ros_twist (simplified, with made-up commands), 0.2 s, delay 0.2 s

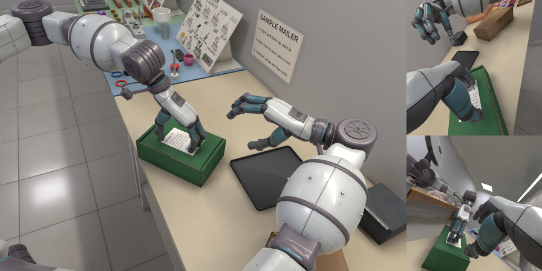R 762 -281 210, -21 69 -70, -14 68 72, 78, tips 21 9 154, 30 107 155, 6 107 155. L 673 -113 100, -4 9 -100, -50 86 10, 78, tips 21 -9 153, 30 -107 154, 6 -107 154. Base. Camera 285 -591 690, 53 51 -68, 73 -68 6

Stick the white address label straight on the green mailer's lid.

right_twist: {linear: {x: 0.000, y: 0.000, z: 0.000}, angular: {x: 0.00, y: 0.00, z: 0.00}}
right_gripper: {position: 0.078}
right_thumb: {thumb_x: 0.000, thumb_y: 0.000, thumb_z: 0.000}
right_index: {index_x: 0.000, index_y: 0.000, index_z: 0.000}
right_middle: {middle_x: 0.000, middle_y: 0.000, middle_z: 0.000}
left_twist: {linear: {x: -0.021, y: 0.061, z: 0.026}, angular: {x: 0.00, y: 0.00, z: 0.00}}
left_gripper: {position: 0.078}
left_thumb: {thumb_x: 0.000, thumb_y: 0.000, thumb_z: 0.000}
left_index: {index_x: 0.000, index_y: 0.000, index_z: 0.000}
left_middle: {middle_x: 0.000, middle_y: 0.000, middle_z: 0.000}
cmd_vel: {linear: {x: 0.000, y: 0.000}, angular: {z: 0.00}}
